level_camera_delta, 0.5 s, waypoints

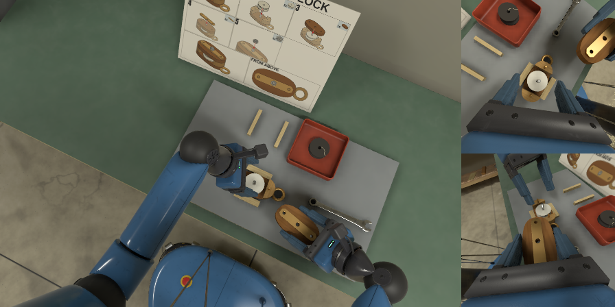R 157 832 51, -61 59 52, 65 0 76, 62. L 57 846 162, 50 87 -7, -5 -5 -100, 72. Base. Camera 950, 1 97 25, 100 -1 0

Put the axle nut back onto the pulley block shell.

R439509570499474498490 L434503526491445554500 B500500500
